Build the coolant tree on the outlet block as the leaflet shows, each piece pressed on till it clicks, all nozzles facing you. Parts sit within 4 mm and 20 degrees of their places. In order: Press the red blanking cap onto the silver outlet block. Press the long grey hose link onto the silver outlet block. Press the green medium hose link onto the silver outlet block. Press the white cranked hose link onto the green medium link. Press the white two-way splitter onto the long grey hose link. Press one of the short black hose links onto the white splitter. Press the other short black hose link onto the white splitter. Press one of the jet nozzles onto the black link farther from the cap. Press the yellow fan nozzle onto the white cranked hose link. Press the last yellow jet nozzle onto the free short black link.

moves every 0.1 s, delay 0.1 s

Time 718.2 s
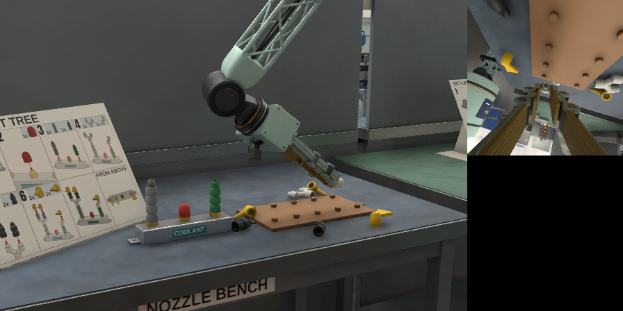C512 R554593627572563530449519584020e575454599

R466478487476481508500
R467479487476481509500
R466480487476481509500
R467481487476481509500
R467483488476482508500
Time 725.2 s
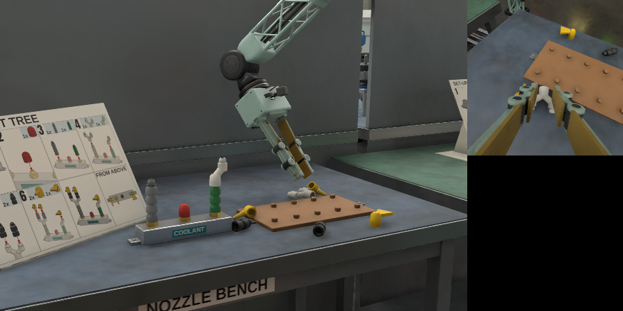C512 R543600666547577457433499426032e588462662

hold
R501502499
R505508496
R509514493
R511518491
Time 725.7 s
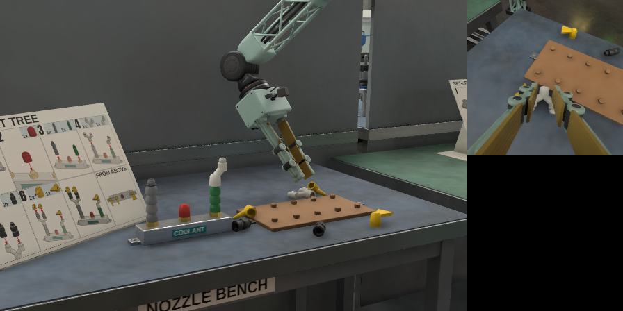C512 R544601665548577458434500425032e587462661

R511517491
R508514492
R506510495
R503505498
hold
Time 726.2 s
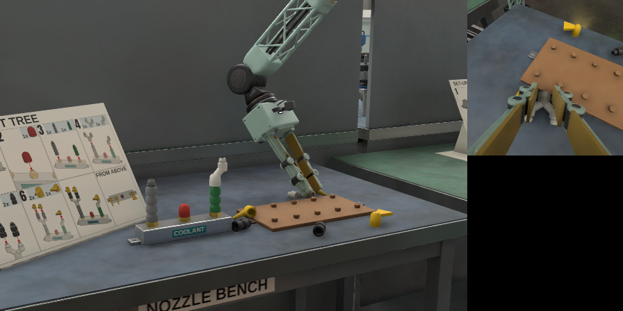C512 R549609661548577458434500425032e587463660

R500500500
hold
R500500500500499500468
hold
hold
hold
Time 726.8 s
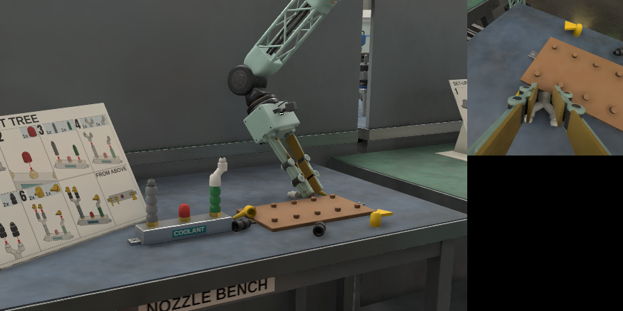C512 R549610661548577458434500425030e587463660

hold
hold
R500497499
R498484498501501501500
R495468495503501502500
